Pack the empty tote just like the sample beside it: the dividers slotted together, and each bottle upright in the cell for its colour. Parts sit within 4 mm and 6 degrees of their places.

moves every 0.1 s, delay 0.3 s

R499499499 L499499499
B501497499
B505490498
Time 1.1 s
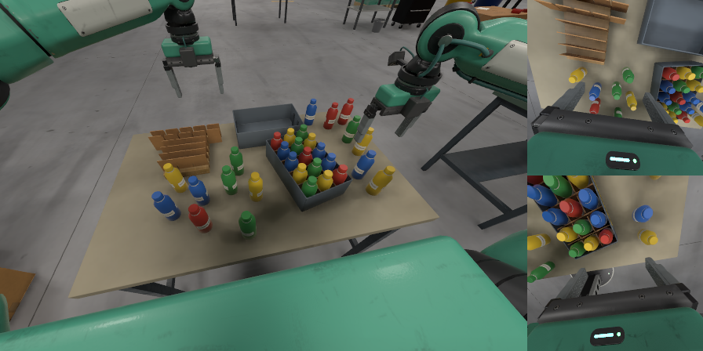C551 R573573344500600500598500518110e647534289 L451564380499600500598501519110e392520309 E489551

B510480495
B515470493
B519462490
B522454489
L501499498 B525448487
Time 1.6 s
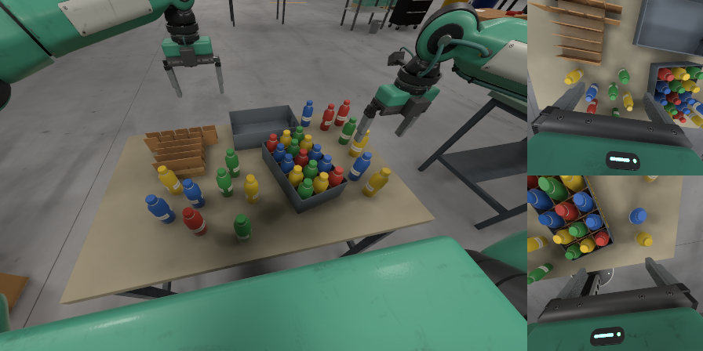C551 R573573345500600500598500518110e646534289 L451563381500600500598500519110e392521309 E489551

B527443486
B528441485
B529439485
B529440485
B528442485
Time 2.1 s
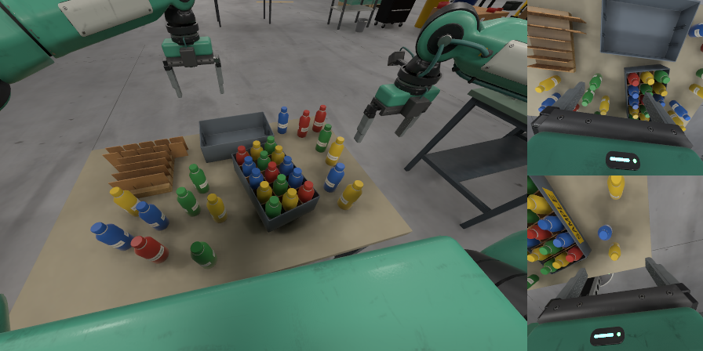C551 R573573344500600500598500518110e644534287 L451564380499600500598501519110e389521307 E489551

B525448487
B522453488
B519460490
B515469492
B511479494
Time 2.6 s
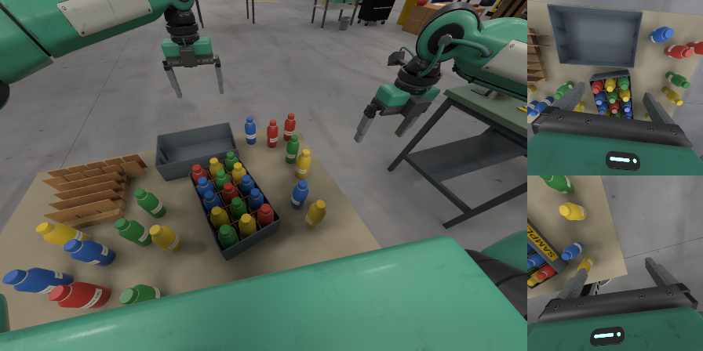C551 R573573344500600500598500518110e643534287 L451564380499600499598501519110e389520306 E489551

B506488497
hold
hold
hold
hold
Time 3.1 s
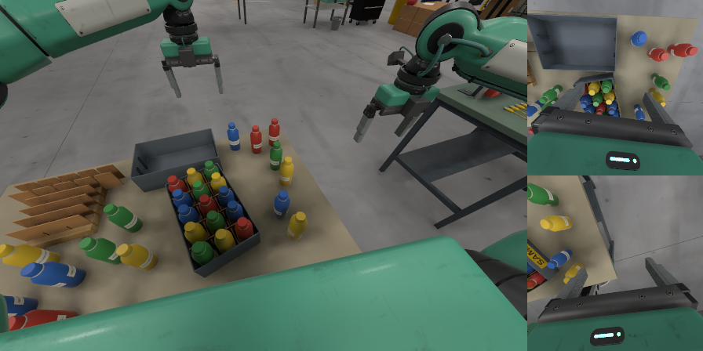C551 R572573344500600500598500519110e645534288 L450564380499600499598501519110e391520308 E489551

hold
E509500
L498499498 E532500
E564500
E589500
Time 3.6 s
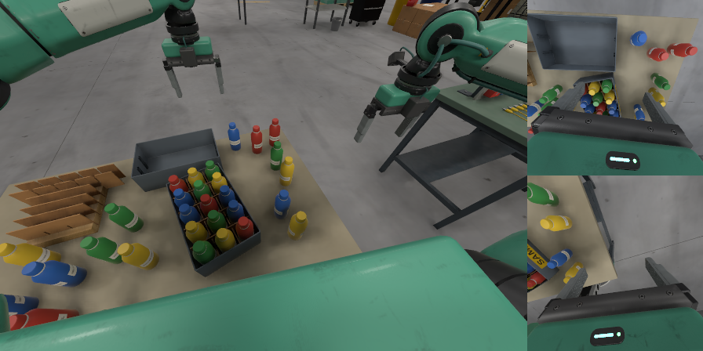C551 R573573344500600500598500518110e646534288 L451564380499600500598501518110e392520309 E489551

E598500
R499499499 E583500
E553500
hold
hold
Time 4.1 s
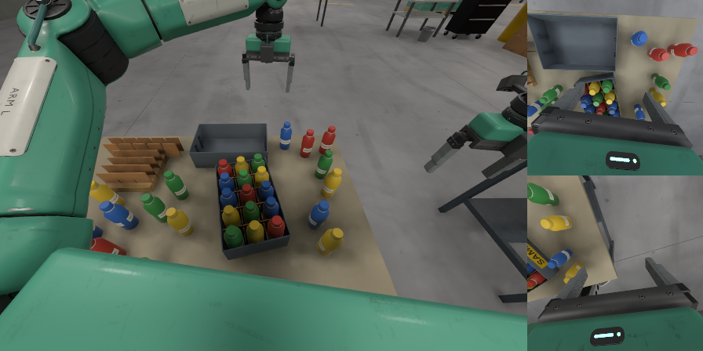C551 R609573309500600500598500481110e657534230 L508564387499600500598501481110e427521342 E510551

hold
hold
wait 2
L488496503500504500460
L475494507500507500460
L461494511500510499460
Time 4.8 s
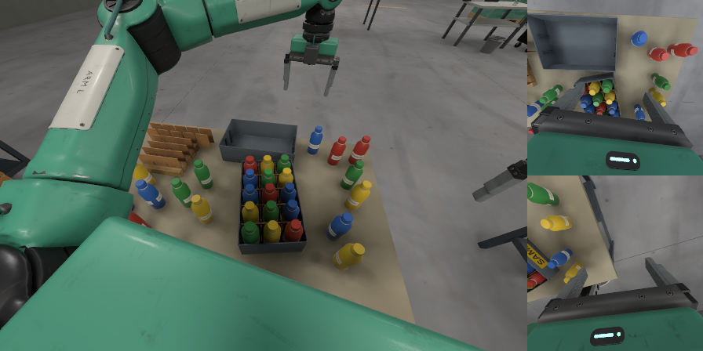C551 R618573293500600500595500468110e655534209 L529564384499600500595501468110e443521351 E518551

L451496514500512500460e464503499
L446497516500513500464e461504498
L447498516500512500500e463506497
L447499516500512500500e464508496
L448499516500512500500e466507494
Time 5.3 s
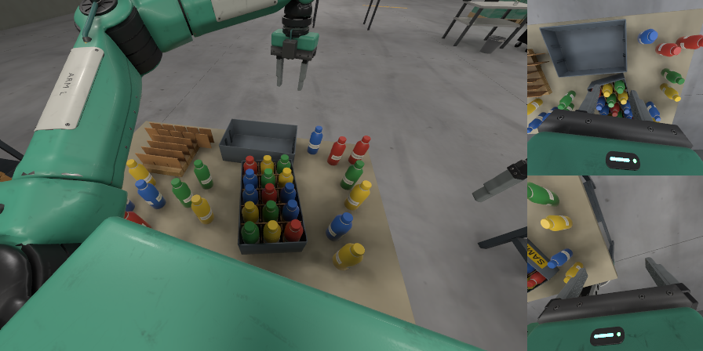C551 R617573293500600500595500468110e655534209 L514562389499600500589501455044e430521351 E518551

L447499516500512500500e468506493
L446499516500513501500e469508492
L446499516500513501500e472507492
L448499515500512500500e474507492
L447499516500512500500e475507491
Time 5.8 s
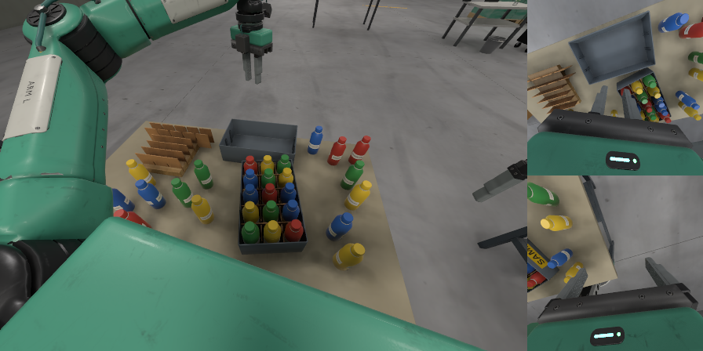C551 R618573293500600500595500468110e655534208 L486561398500600500577500436029e410525348 E518551

L448500516500512500500e478506491
L448499516501512500500e480505491
L447499516501512500500e482505492
L447499515500512501500e485504492
L447500515500513501500
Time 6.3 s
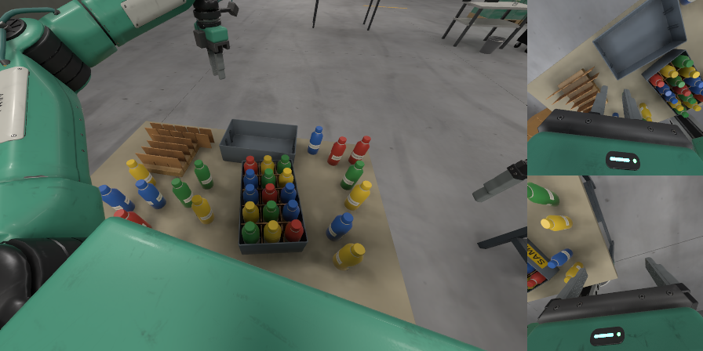C551 R618573293500600500595500468110e655534208 L458562407500600500559500420029e395528342 E518551

L448499516500513500500
L448499516500512500500
L448500515501512500500
L449502515501512500500e497500498
L455512513501512501500
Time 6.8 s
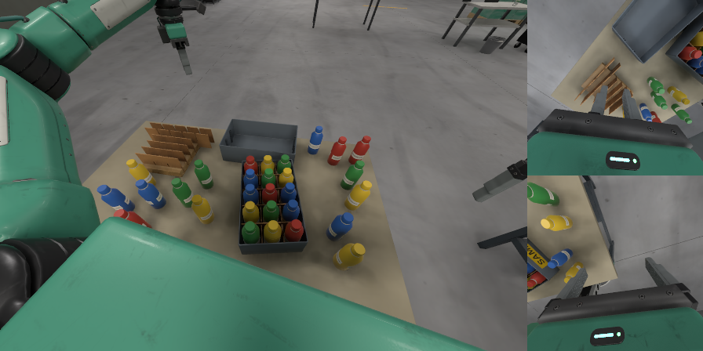C551 R618573293500600500595500468110e655534209 L430561416500600499539499408029e386531338 E518551

L463524511501513501500
L474539508500513501500
L484549505500512500500
L491553502501512500500
L495552500501512500500e493519498
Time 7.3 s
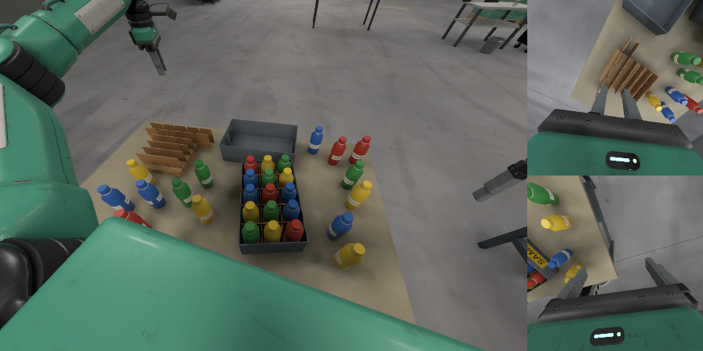C551 R618573293500600500595500468110e655534209 L405567425500600500517500401029e382534337 E518551

L497552499501513500500e496517501
L498550500500512500500e500518502
L499546500500510500500e501517501
L499538499501508500500
L499526498
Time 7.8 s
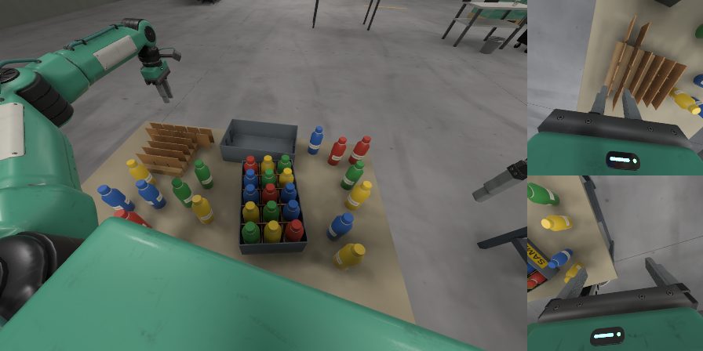C551 R618573293500600500595500468110e655534209 L400595426500600500493500400029e378545336 E518551

L500516498500501500500
L500506499
hold
L500499499
hold
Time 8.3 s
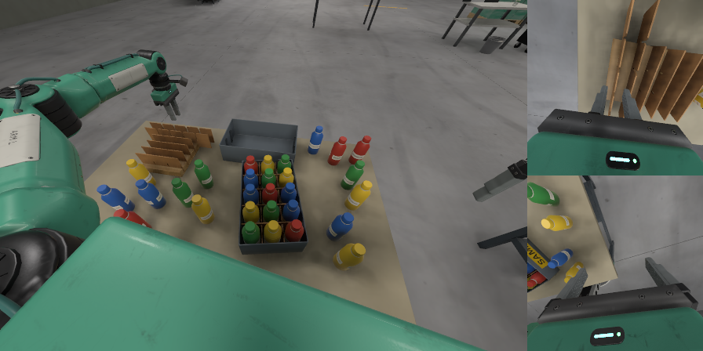C551 R618573293500600500595500468110e655534209 L399613426500600500482500402029e378551336 E518551

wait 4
L501497498
hold
hold
hold
L499506499
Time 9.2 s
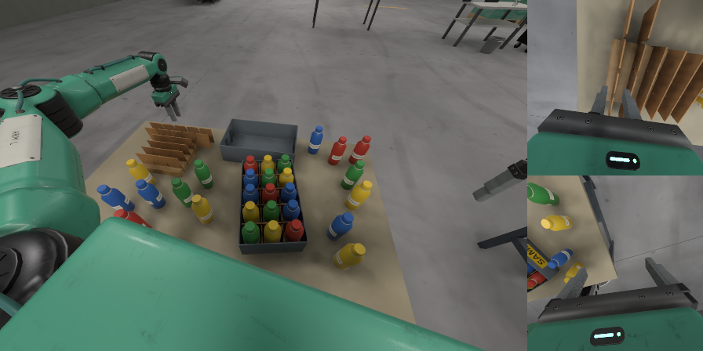C551 R618573293500600500595500468110e655534209 L400614426500600500482500402029e378552336 E518551

L499513498
L499520498
L500523499501501500500
L500521499
L500518499
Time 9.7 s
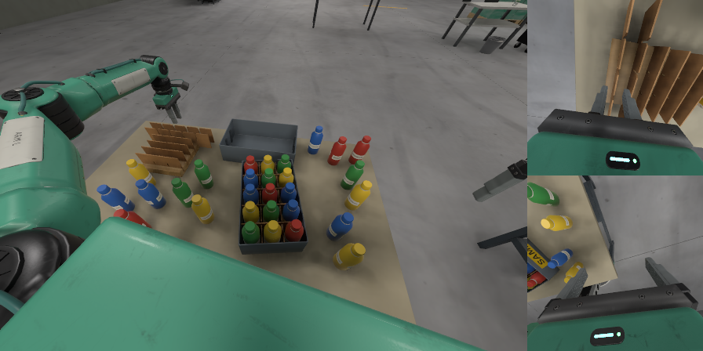C551 R618573293500600500595500468110e655534209 L399618426500600500482500402029e378553336 E518551

L500512499
L500507499
L500502499
hold
hold
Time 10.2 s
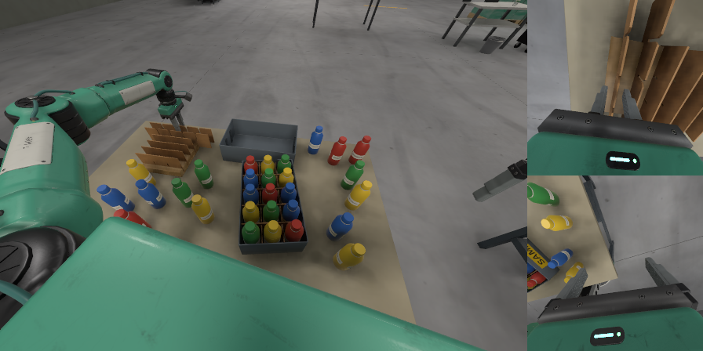C551 R618573293500600500595500468110e655534208 L399628426500600500481500402029e378557336 E518551

L500499499500500500471
hold
hold
hold
hold
hold
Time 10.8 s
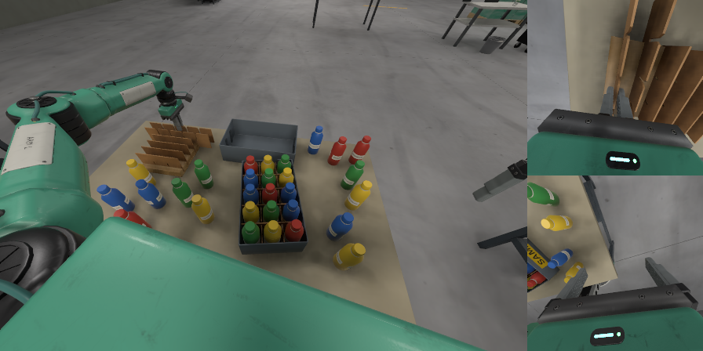C551 R618573293500600500595500468110e655534209 L399628426500600500481500402003e378558336 E518551

hold
hold
L501488499
L501475499e499489499
L500460499e499484499
L502453499500500499500e501482501
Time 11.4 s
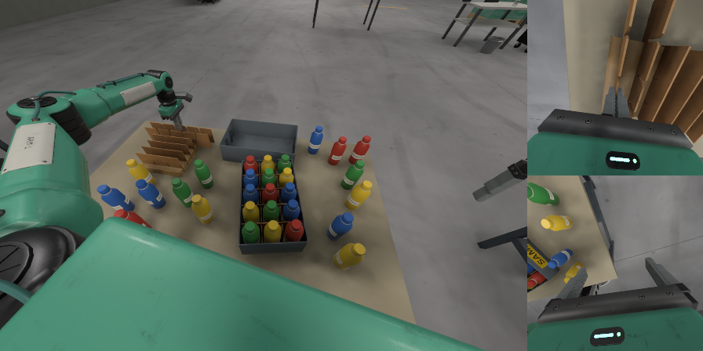C551 R618573293500600500595500468110e655534209 L399628426500600500481500402002e379558336 E518551

L516456497
L532465495
L544476494500500500500
L549484494500499499500
L552490493e517494512
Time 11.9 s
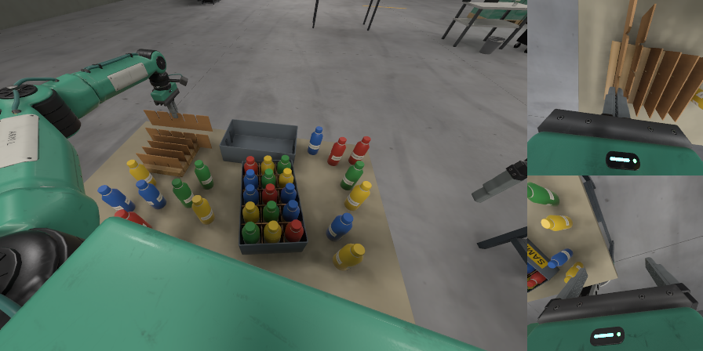C551 R618573293500600500595500468110e655534209 L402610426501600500481500402002e378551335 E518551

L553492493e519493512
L553493493500500499500
L552495492
L553496492500500499500
L553497493500500499500e526498514
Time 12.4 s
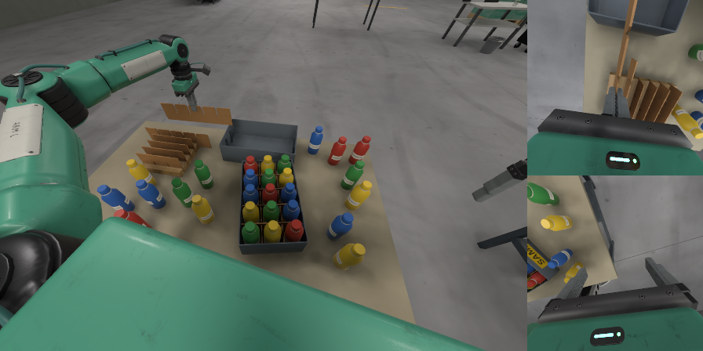C551 R618573293500600500595500468110e655534209 L428601423501600500482501402002e384546340 E518551

L552498493e528497514
L552498493500500498500e530497514
L552498493e531500513
L552498493e535500514
L552499492500500499500e535499512
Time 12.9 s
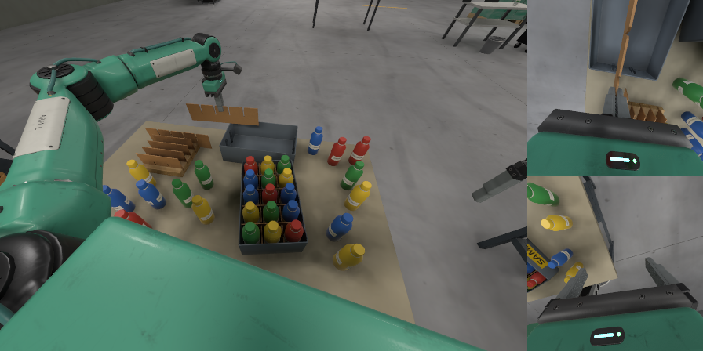C551 R618573293500600500595500468110e655534208 L456600419503600500482501402002e396546346 E518551

L550500493e536500511
L544501494e534501509
L536502495500500499500
L524502496
L514503497
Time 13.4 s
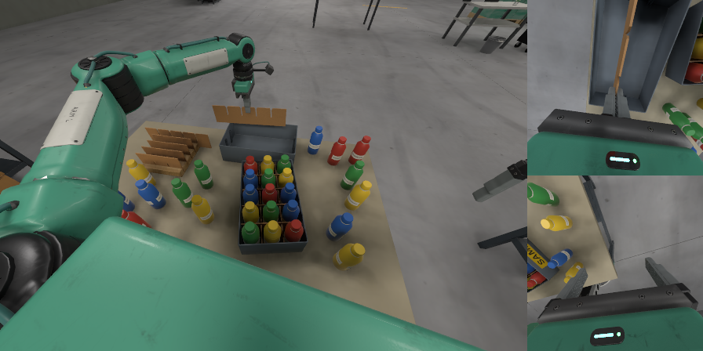C551 R618573293500600500595500468110e655534208 L484600416504600500482501402002e413544353 E518551

L505502499
hold
L499499499
hold
hold
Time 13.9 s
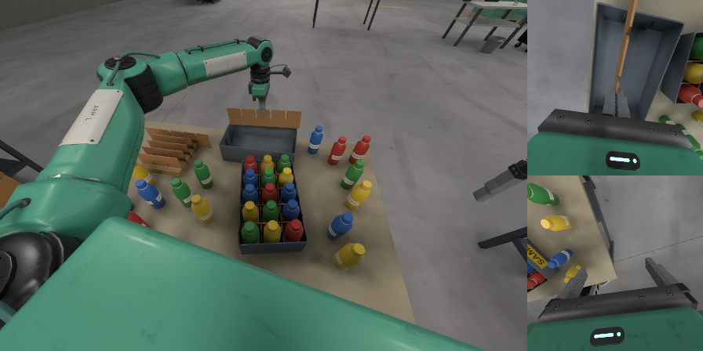C551 R618573293500600500595500468110e655534208 L497601414505600500482501402002e422545355 E518551

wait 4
L498500500
hold
L498499499
hold
hold
L496504499500500501500
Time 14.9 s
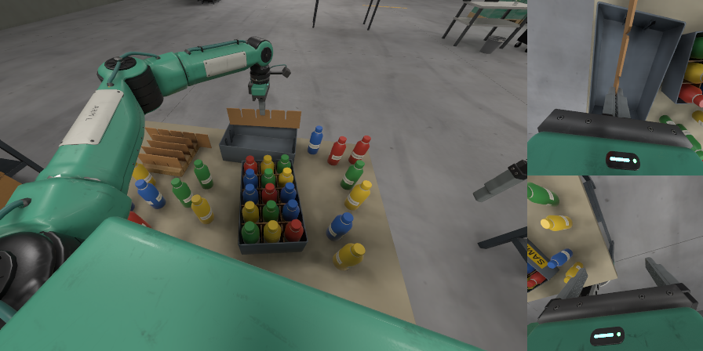C551 R618573293500600500595500468110e655534208 L497601414505600500482501402002e422545355 E518551

L494508499
L495511499
L496510499
L495506499
L494502500
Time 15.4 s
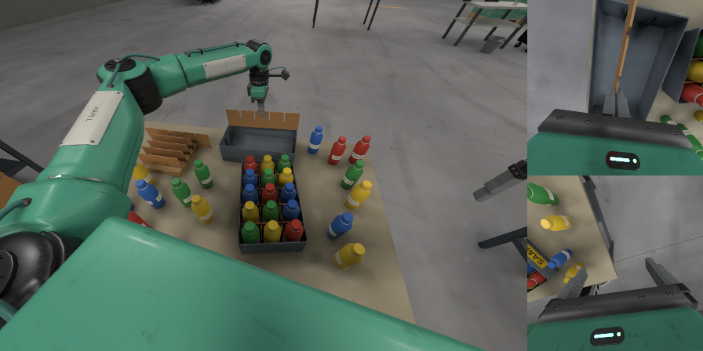C551 R618573293500600500595500468110e655534208 L495604414504600500482501402002e421546355 E518551

L496501500500500501500
L498502500500500502500
L499506499500500503500
L499508499501500503500
hold
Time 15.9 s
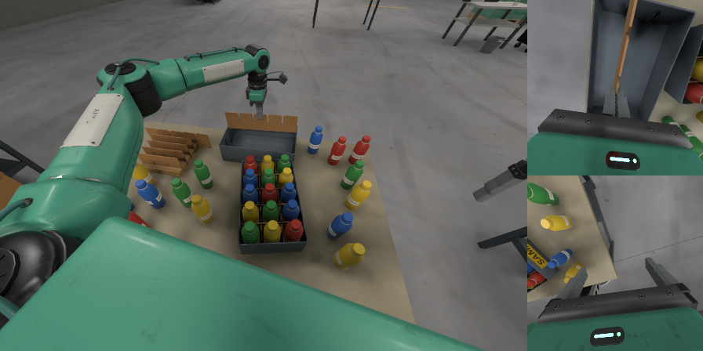C551 R618573293500600500595500468110e655534209 L494607414504600500482500402002e420548355 E518551

L497502500
hold
hold
L499507499
L500514499500500501500e506504501
L500520499
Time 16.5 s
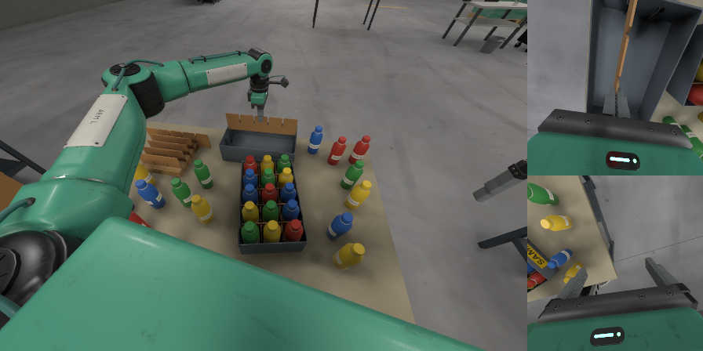C551 R618573293500600500595500468110e655534209 L494609414501600500482501402002e421548355 E518551

L500521499
L499522499
L499521499
L499520500
L499519499
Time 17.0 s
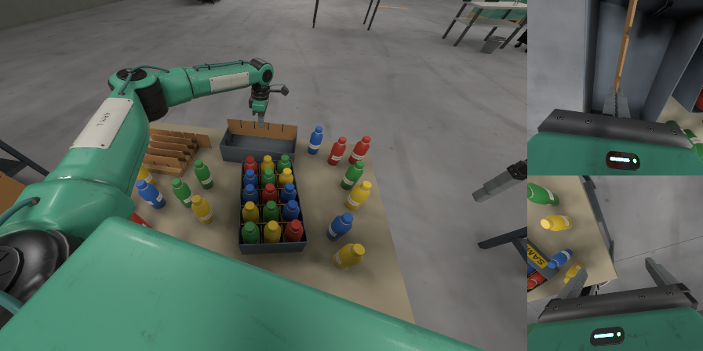C551 R618573293500600500595500468110e655534208 L495617414500600500482500402002e423552355 E518551

L499516499
L499512499
hold
L499500499
hold
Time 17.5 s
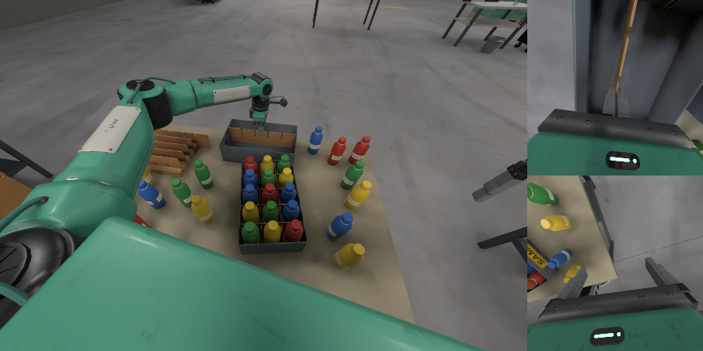C551 R618573293500600500595500468110e655534208 L495628414500600500482500402002e423558355 E518551

hold
L499500499500500500526
hold
hold
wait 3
L499493499e505494502
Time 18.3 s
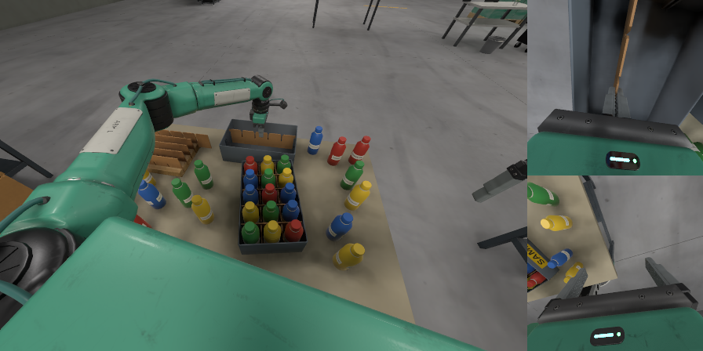C551 R618573293500600500595500468110e655534208 L495630414500600501482500402012e424558355 E518551

L499482500
L492472500
L479467499
L464472500
L452485500
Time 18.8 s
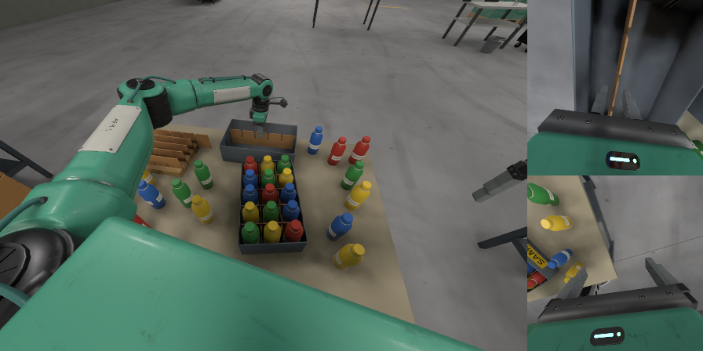C551 R618573293500600500595500468110e655534208 L495627414500600501482500402028e423556355 E518551

L447495500e463497489
L445499500e463497487
L446499500e465499486
L446499500e468500486
L446499499
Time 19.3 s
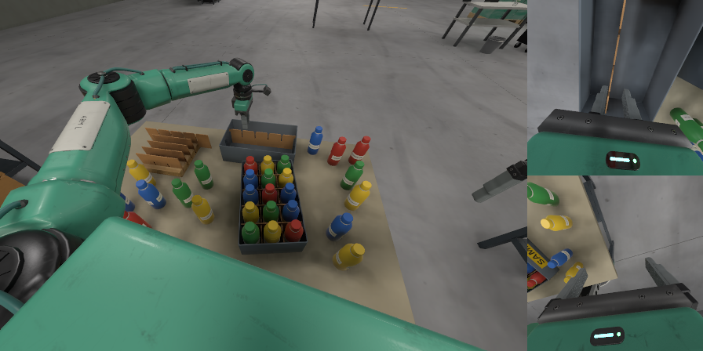C551 R618573293500600500595500468110e655534208 L475616415500600501482501402028e407551351 E518551

L446500500
L446499500
L446499500
L446499499e477498484
L446500499
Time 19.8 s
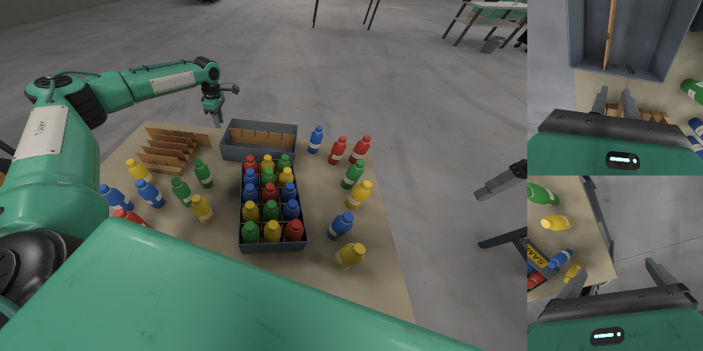C551 R618572293500600500595500468110e655534209 L447615415500600501482501402028e388550343 E518551

L446499500
L447499500
L452500500
L458501499
L469502499
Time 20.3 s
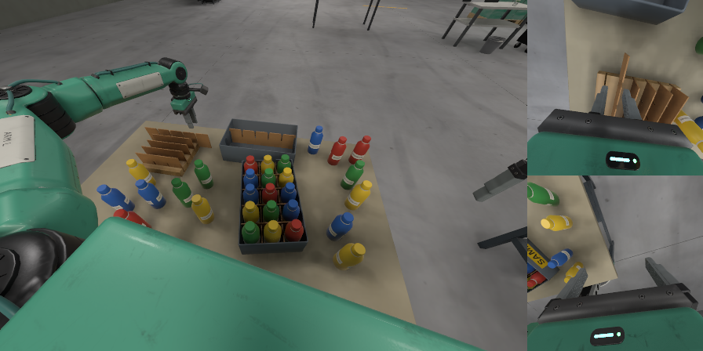C551 R618573293500600500595500468110e655534209 L417616416500600500482500402028e374551333 E518551

L481504499e498498498
L490503499e500499501
L496501499500501500500e501501501
Le502501502
hold
